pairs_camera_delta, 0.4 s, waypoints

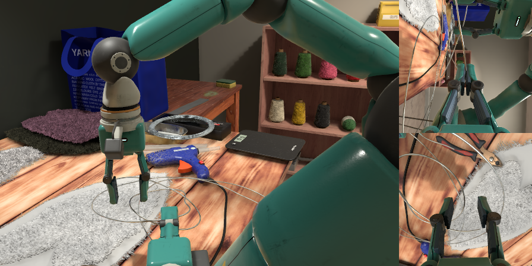R -127 107 594, 2 95 32, -99 6 -12, 40. L -45 129 500, -9 -37 92, -2 -93 -37, 1. Camera 446, -2 -93 -37

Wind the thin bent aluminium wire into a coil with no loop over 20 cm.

R: position x=+3 y=-53 z=-12 rotation rx=-0.2 ry=+6.9 rz=+1.8 grip=+4 | L: position x=+0 y=+0 z=+0 grip=-1
